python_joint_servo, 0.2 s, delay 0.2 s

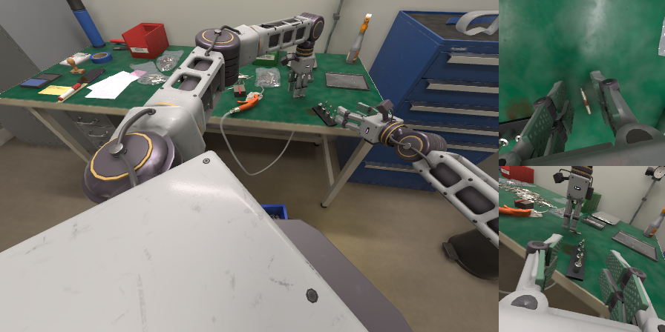R joints 75 10 -85 77 -87 13 -18, 652 278 97, 33 91 -24, 94 -34 0, 64. L joints 96 48 -101 45 97 -88 -20, 700 558 40, 1 0 -100, 28 96 0, 36. Torso joints 136. Camera 72 64 465, 37 50 -78, 80 -60 0
right.servo_j([1.316, 0.178, -1.487, 1.340, -1.521, 0.230, -0.312])
right.gripper.move(0.064)
left.servo_j([1.681, 0.842, -1.762, 0.784, 1.699, -1.533, -0.355])
left.gripper.move(0.036)
torso.move(0.136)

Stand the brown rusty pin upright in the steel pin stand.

right.servo_j([1.315, 0.177, -1.486, 1.339, -1.519, 0.231, -0.314])
left.servo_j([1.672, 0.845, -1.761, 0.794, 1.694, -1.520, -0.339])
left.gripper.move(0.014)
